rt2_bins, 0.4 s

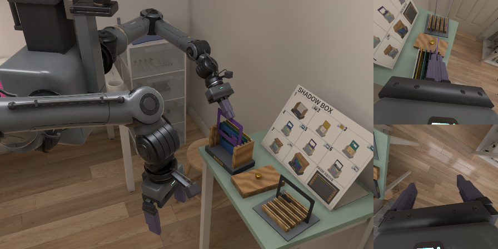R 393 -356 345, 7 3 -100, -39 -92 -5, 94. L 515 239 223, 51 -58 -63, -75 -66 0, 1. Base. Camera 516 -902 999, -12 80 -59, 99 15 1

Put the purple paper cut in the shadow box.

0 128 128 128 128 128 128 0 128 128 82 128 128 128 255 128 128 128
